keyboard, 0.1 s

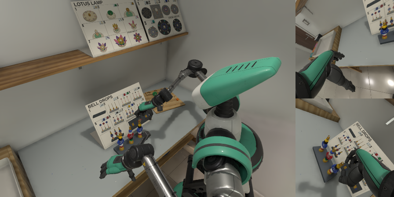R -27 710 816, -12 99 1, -98 -12 15, 14, tips 18 27 107, 17 67 108, 6 43 74, -10 40 66, -21 39 60. L -112 652 411, 1 100 -1, 95 -1 -31, 96, tips 15 12 123, 21 -106 124, 4 -106 125, -13 -107 122, -28 -104 102. Base. Camera 883, 0 56 83, 100 0 0

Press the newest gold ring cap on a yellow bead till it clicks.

R> s2 e4
